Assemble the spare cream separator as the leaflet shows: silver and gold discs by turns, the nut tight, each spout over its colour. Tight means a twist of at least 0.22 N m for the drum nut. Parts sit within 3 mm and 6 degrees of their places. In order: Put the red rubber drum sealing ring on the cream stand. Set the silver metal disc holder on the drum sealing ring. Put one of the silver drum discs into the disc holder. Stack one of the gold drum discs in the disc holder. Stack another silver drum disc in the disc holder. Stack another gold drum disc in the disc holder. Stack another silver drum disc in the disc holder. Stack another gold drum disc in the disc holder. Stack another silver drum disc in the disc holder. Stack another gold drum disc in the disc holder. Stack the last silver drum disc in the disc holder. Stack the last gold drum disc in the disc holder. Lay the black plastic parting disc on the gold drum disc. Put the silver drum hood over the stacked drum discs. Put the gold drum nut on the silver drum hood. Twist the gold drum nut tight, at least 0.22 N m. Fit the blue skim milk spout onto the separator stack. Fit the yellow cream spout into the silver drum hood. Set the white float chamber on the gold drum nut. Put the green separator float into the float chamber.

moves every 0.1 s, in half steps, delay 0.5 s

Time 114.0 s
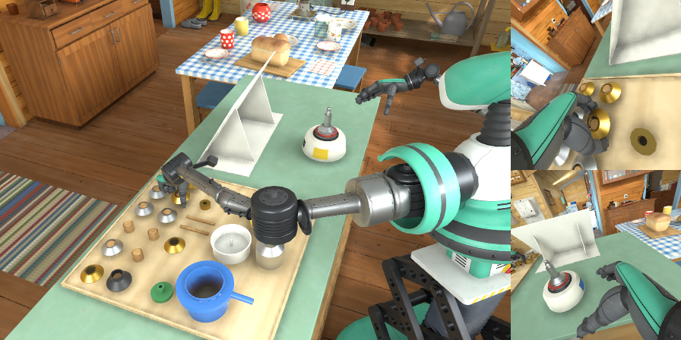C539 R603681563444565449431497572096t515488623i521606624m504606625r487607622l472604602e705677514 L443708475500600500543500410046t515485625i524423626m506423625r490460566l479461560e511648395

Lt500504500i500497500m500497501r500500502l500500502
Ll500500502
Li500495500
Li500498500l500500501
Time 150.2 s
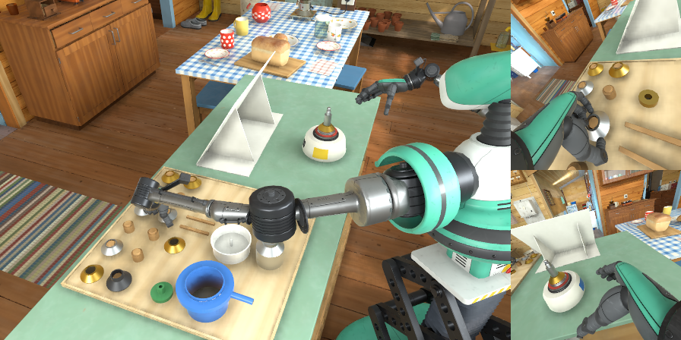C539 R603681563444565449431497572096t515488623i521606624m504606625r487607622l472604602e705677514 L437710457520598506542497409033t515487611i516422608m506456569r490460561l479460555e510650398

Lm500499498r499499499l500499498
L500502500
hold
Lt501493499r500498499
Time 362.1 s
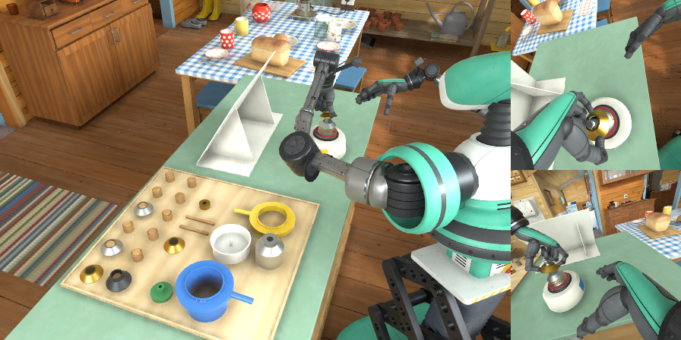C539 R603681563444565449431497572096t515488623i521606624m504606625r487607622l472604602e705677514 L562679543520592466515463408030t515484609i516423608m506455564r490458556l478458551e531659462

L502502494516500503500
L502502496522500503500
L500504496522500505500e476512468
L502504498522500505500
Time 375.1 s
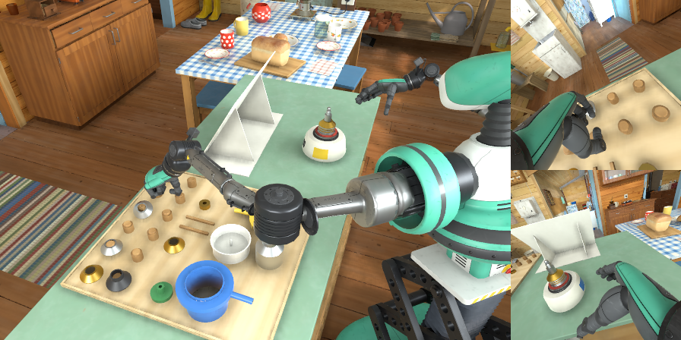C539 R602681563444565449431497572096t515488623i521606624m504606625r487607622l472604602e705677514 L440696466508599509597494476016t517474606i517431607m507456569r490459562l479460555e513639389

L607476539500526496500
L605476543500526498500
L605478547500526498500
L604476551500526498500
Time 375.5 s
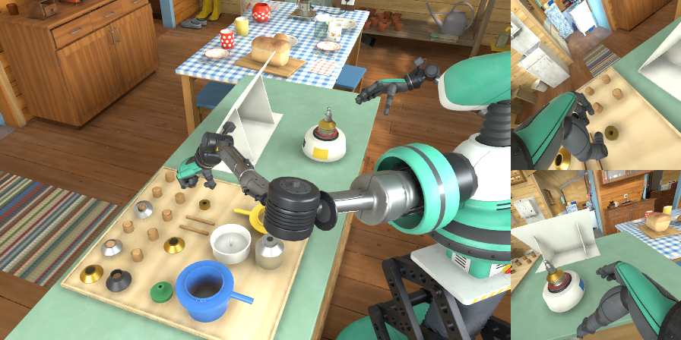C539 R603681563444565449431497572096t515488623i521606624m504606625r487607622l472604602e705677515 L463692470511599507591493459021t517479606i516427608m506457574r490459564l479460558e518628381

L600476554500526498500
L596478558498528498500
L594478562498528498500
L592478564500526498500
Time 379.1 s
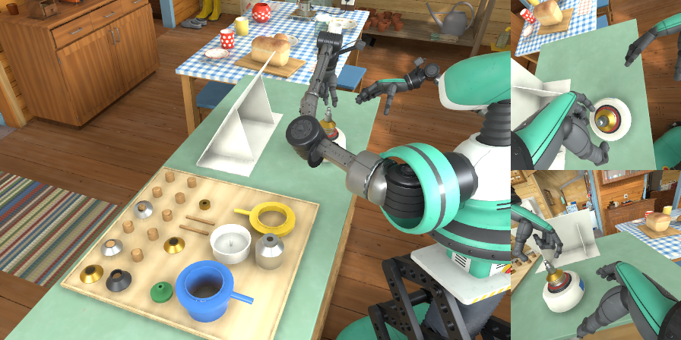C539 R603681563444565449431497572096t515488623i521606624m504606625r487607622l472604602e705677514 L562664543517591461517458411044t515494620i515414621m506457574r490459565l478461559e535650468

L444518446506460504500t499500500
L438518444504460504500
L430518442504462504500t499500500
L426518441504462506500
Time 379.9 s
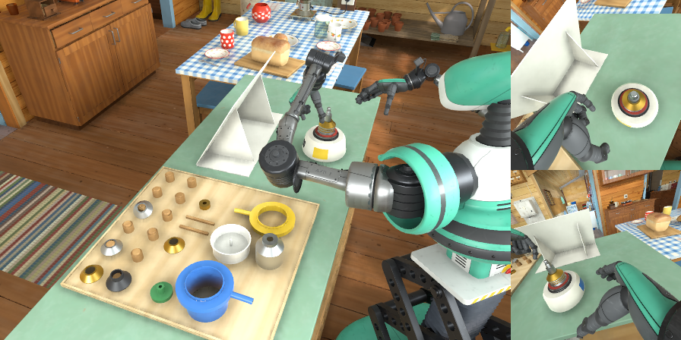C539 R603681563444565449431497572096t515488623i521606624m504606625r487607622l472604602e705677515 L544670523529594484563468429045t514494622i515412623m506457574r490459565l478461559e517653444

L400516438503464508500
L400516440503466508500
L398516443502468506500
L398514445500468506500
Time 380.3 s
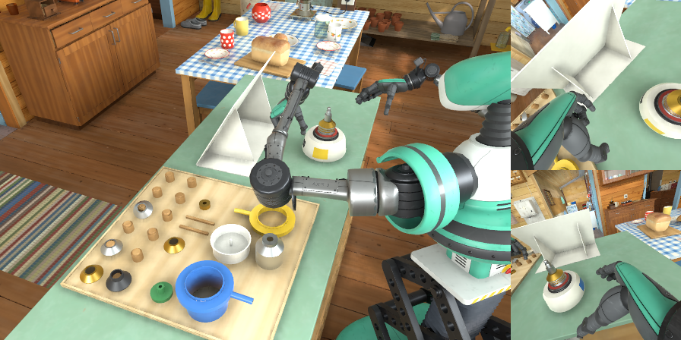C539 R603681563444565449431497572096t515488623i521606624m504606625r487607622l472604602e705677515 L527673512528596495581474447045t514494621i515412623m506457574r490459565l478461559e511654427

L396514445500468506500
L396514447501470508500
L396514447501472508500
L396514447500472506500
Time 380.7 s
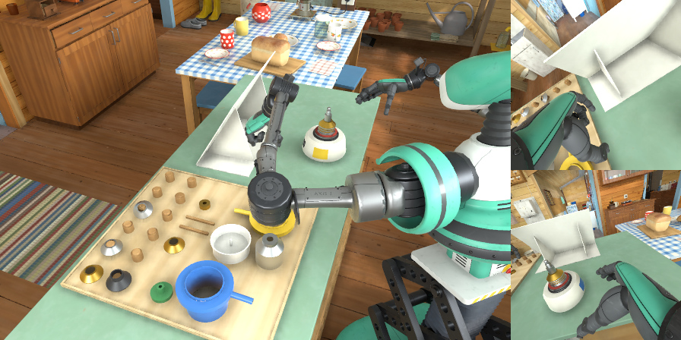C539 R603681563444565449431497572096t515488623i521606624m504606625r487607622l472604602e705677514 L506677500524597504593479469045t514494621i515412623m506457574r490459565l478461559e509651410

L396516449500472506500
L397520451500474506500
L399526453498474506500
L399530453498474506500
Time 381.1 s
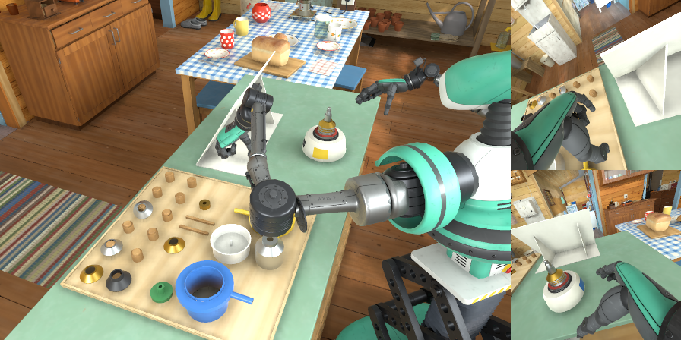C539 R603681563444565449431497572096t515488623i521606624m504606625r487607622l472604602e705677514 L484680489518598509598483490045t514494621i515412623m506457574r490459565l478461559e510647400

L399534455498476506500
L399534455499476508500
L399536455498478506500
L399534457500478506500
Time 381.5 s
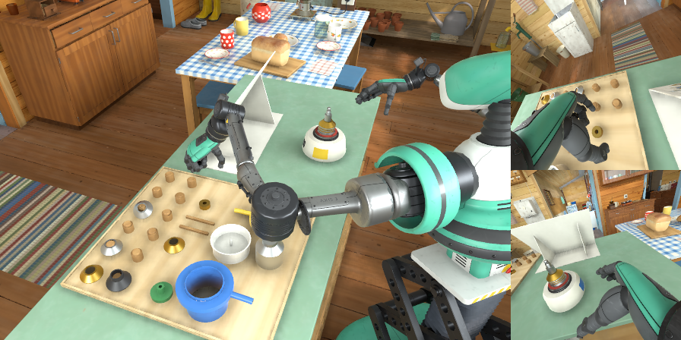C539 R603681563444565449431497572096t515488623i521606624m504606625r487607622l472604602e705677514 L462684479513598513599486509045t514494621i515412623m506457574r490459565l478461559e511646396

L401530460500478506500
L409528464498480506500
L436532476498486506500
L465532488498492504500
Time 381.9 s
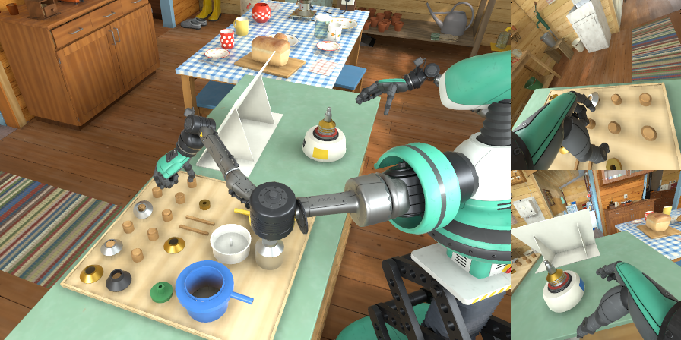C539 R603681563444565449431497572096t515488623i521606624m504606625r487607622l472604602e705677514 L441691470507599513596489527045t514494621i515412623m506457574r490459565l478461559e510648399

L486520497
L496506500
hold
hold
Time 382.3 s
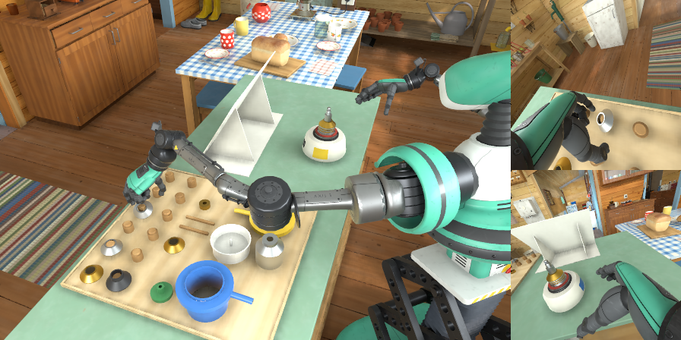C539 R602681563444565449431497572096t515488623i521606624m504606625r487607622l472604602e705677514 L421698461503599514591491540045t514494621i515412623m506457574r490459565l478461559e509653409

hold
hold
L515496509
L529492516
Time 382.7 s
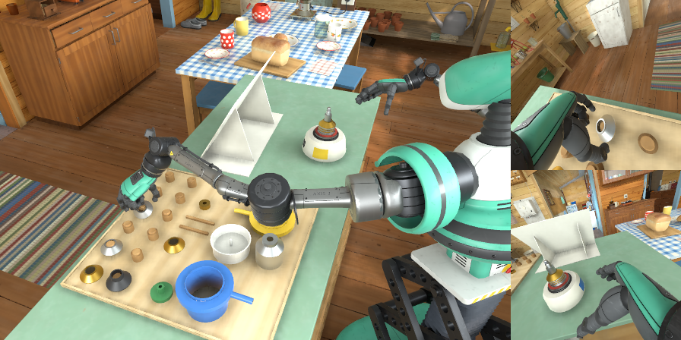C539 R603681563444565449431497572096t515488623i521606624m504606625r487607622l472604602e705677514 L418701461502599513590493542045t514494621i515412623m506457574r490459565l478461559e509655414

L541488521
L542490523e500488474
L529500518
L515510509
L504514506
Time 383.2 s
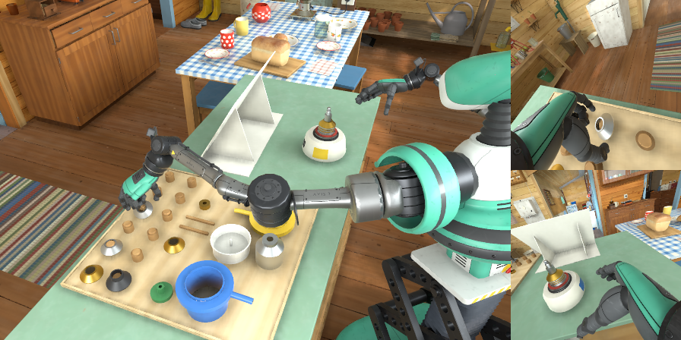C539 R602681563444565449431497572096t515488623i521606624m504606625r487607622l472604602e705677514 L420701462501599513590493542045t514494621i515412623m506457574r490459565l478461559e509655413

L500510506
L499502510
L501500512
L501500512
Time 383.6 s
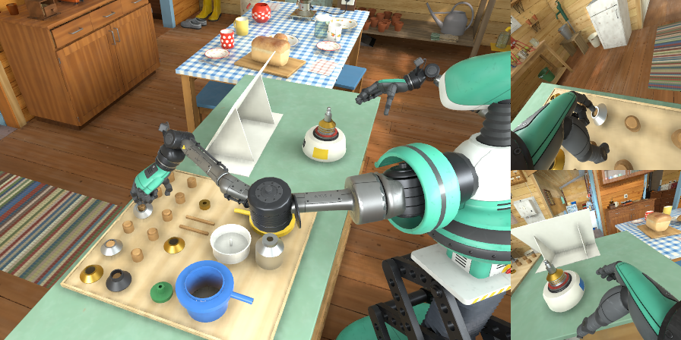C539 R603681563444565449431497572096t515488623i521606624m504606625r487607622l472604602e705677514 L427700466501599513590494542045t514494621i515412623m506457574r490459565l478461559e509653409

L499500510
L499500510
L499500510
L501496510
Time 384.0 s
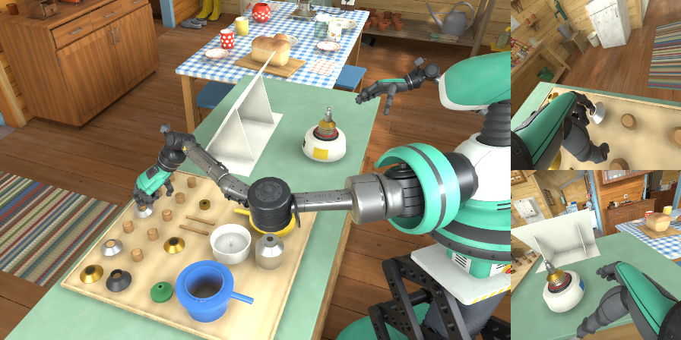C539 R602681563444565449431497572096t515488623i521606624m504606625r487607622l472604602e705677514 L427702467501599513590493542045t514494621i515412623m506457574r490459565l478461559e509654410

L501492510
L500486506
L500484502
L500488498
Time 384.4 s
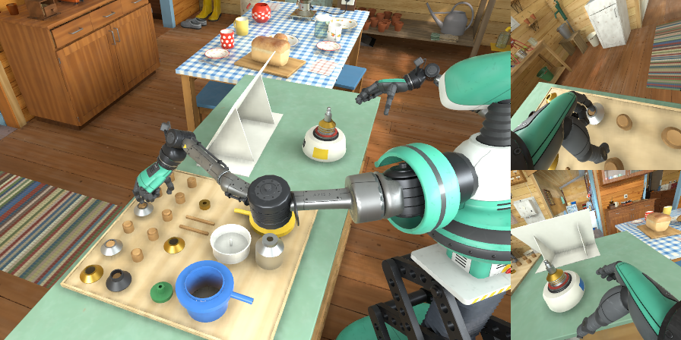C539 R603681563444565449431497572096t515488623i521606624m504606625r487607622l472604602e705677514 L427702469501599513590493542045t514494621i515412623m506457574r490459565l478461559e509655412

L500494498
hold
hold
L489500487t501499498i500503496
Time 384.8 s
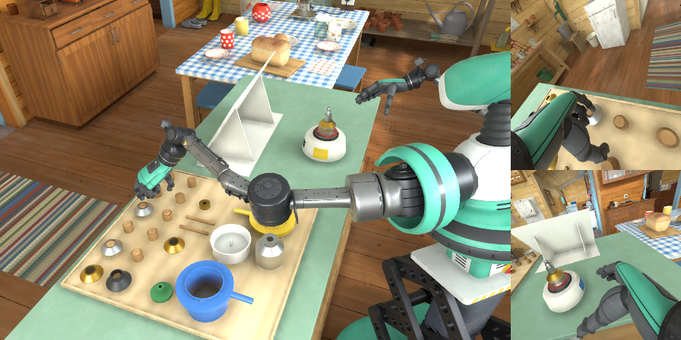C539 R603681563444565449431497572096t515488623i521606624m504606625r487607622l472604602e705677514 L427700471502599513590493542045t514494621i515412623m506457574r490459565l478461559e509655414

L480504473t501494492i500508488
L473506462t502489489i501509491
L471506460t500495498i500502501m500500499
L474504464t500501498i500500498m500500501
L480504473t501498494i501502493
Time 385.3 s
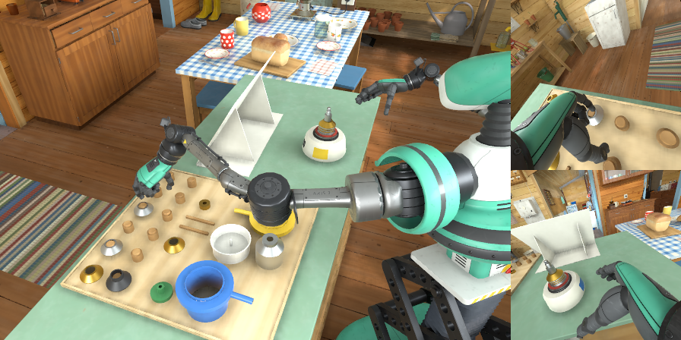C539 R602681563444565449431497572096t515488623i521606624m504606625r487607622l472604602e705677514 L427699471502599513590493542045t514494621i515412623m506457574r490459565l478461559e509655414

L489504485t501498492i501502492m500500501
Lt500497494i500502496
Lt500499500i500502499m500500499
Lt500499500i500501500
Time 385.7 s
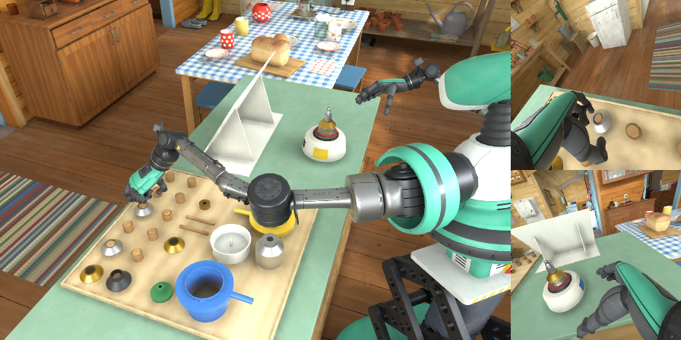C539 R602681563444565449431497572096t515488623i521606624m504606625r487607622l472604602e705677514 L422700464502599513590493542032t515485613i515420614m506457574r490459565l478461559e509654413

hold
hold
Lt499505504i499495505
Lt499505504
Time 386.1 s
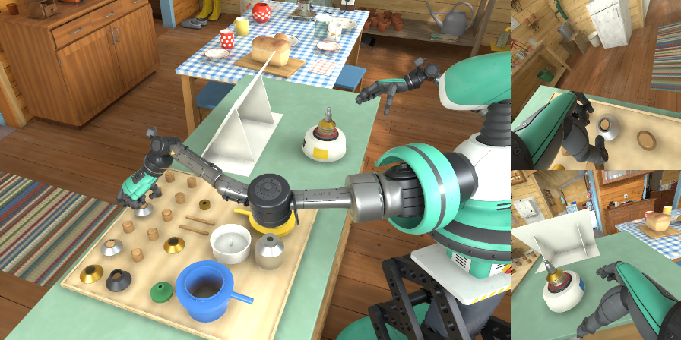C539 R602681563444565449431497572096t515488623i521606624m504606625r487607622l472604602e705677514 L419701461502599513590493542029t516484607i516423608m506457575r490459565l478461559e509654413

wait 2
L500506504t500501501
L497520510
L497532512
L497538510
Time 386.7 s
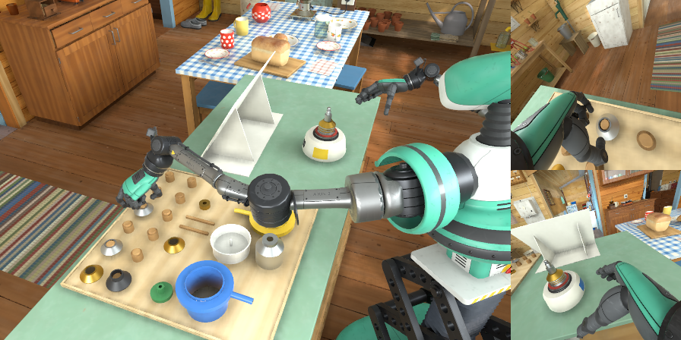C539 R603681563444565449431497572096t515488623i521606624m504606625r487607622l472604602e705677514 L419701461501599513590493542035t515487611i515418613m506457574r490459565l478461559e509654413

L498534506
L500526502
L500516500
L500510500
Lm500500501
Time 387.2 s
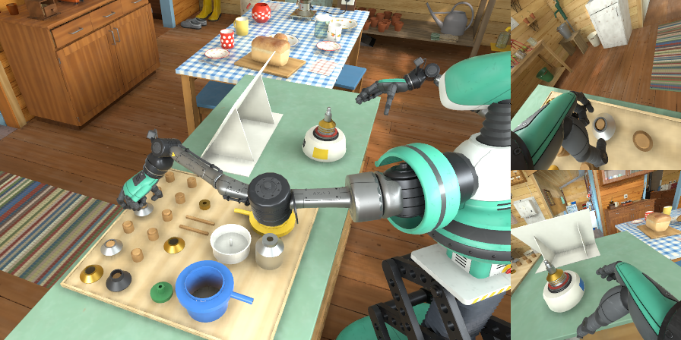C539 R603681563444565449431497572096t515488623i521606624m504606625r487607622l472604602e705677514 L418704463502599513590493542036t515488612i515418613m506457574r490459565l478461559e510656415

hold
hold
Lm500499502
hold
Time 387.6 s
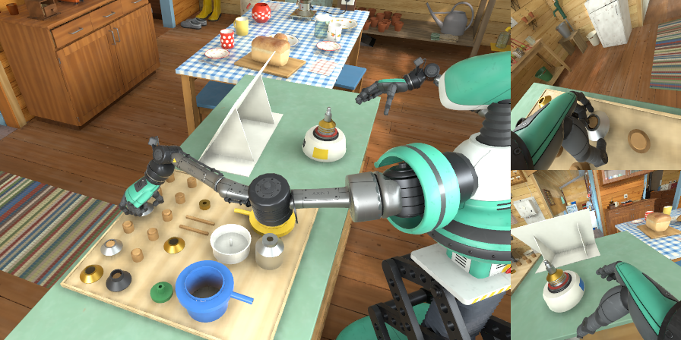C539 R602681563444565449431497572096t515488623i521606624m504606625r487607622l472604602e705677514 L418710463502599513590493542036t515488612i515418613m506457574r490459565l478461559e510658417

hold
hold
L498502502
L496500502
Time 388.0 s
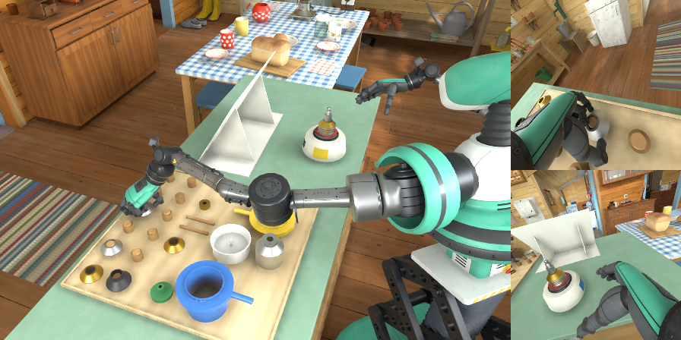C539 R603681563444565449431497572096t515488623i521606624m504606625r487607622l472604602e705677514 L418710463501599513590493542036t515488612i515418613m506457573r490459565l478461559e510658417

L498502502
L498504500m500500502
hold
L500504500
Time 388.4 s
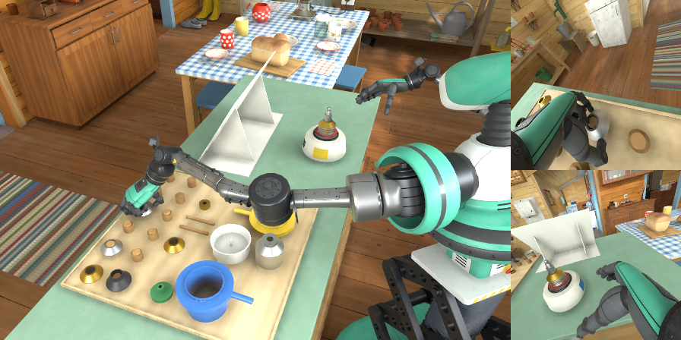C539 R603681563444565449431497572096t515488623i521606624m504606625r487607622l472604602e705677514 L418710463501599513590493542036t515488612i515418613m506457574r490459565l478461559e510658417

hold
hold
Lt501497496i501503496m500500501
Lt501495495i501505495
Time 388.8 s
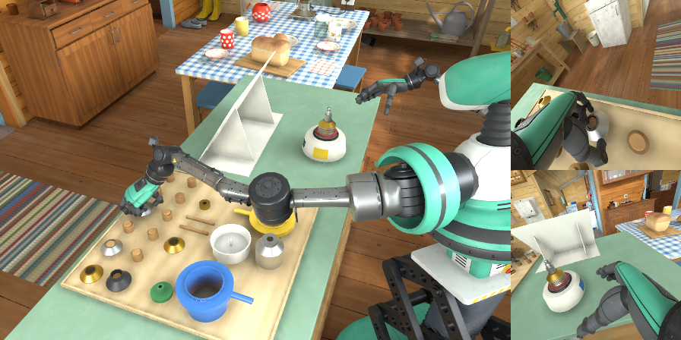C539 R603681563444565449431497572096t515488623i521606624m504606625r487607622l472604602e705677514 L418710464501599513590493542036t515488612i515418613m506456574r490459565l478461559e510658418

Lt499500500
Lt500497502i500503501m500500499
Lt500497502i500503502m500500498r500500499l501500499
Lt500495498i500504500m500500497r500500498l501500498
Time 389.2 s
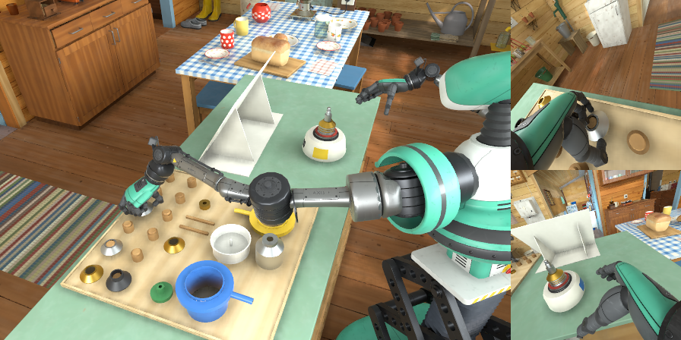C539 R603681563444565449431497572096t515488623i521606624m504606625r487607622l472604602e705677514 L418710464501599513590493542036t515488612i515418613m506457574r490459565l478461559e510658418

hold
hold
Lr499500499
Li500503500
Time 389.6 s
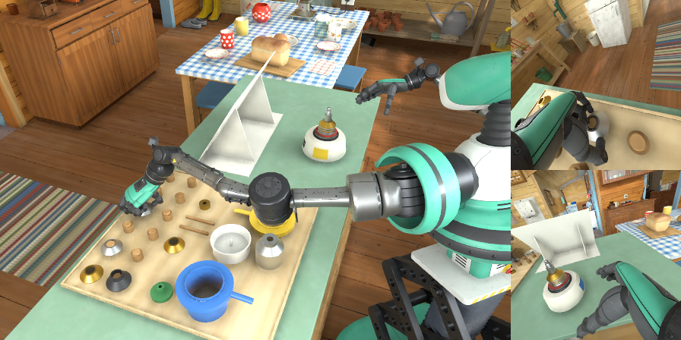C539 R603681563444565449431497572096t515488623i521606624m504606625r487607622l472604602e705677514 L418710464501599513590493542032t515486610i516421609m506457574r490459565l478461559e510658418

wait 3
L500502500
hold
L500500500
L500498500
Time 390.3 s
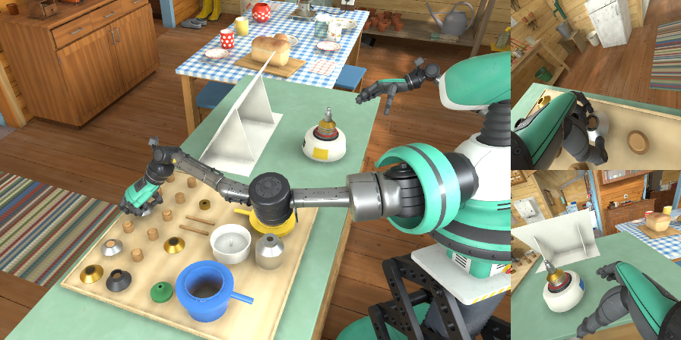C539 R603681563444565449431497572096t515488623i521606624m504606625r487607622l472604602e705677514 L418710464501599513590493542031t515485609i516422609m506457571r490460563l479461557e510658418

L500496500
L500494500
L500492498
L500492498
hold
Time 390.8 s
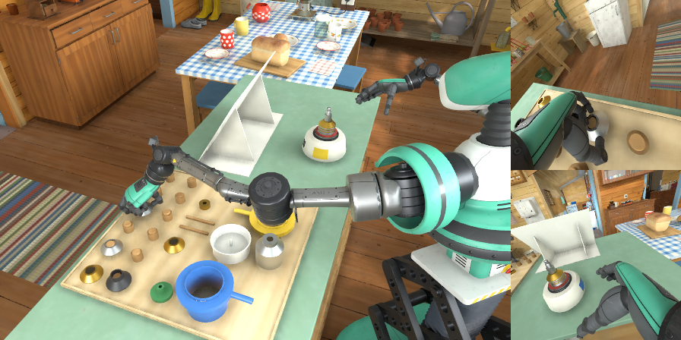C539 R603681563444565449431497572096t515488623i521606624m504606625r487607622l472604602e705677514 L418710464501599513590493542031t515485609i516422609m506457571r490460563l479461557e510658418

hold
Lt501496500i500504499m500500499r500500499l500499499
L502498500
L502482500t502495499i501505498
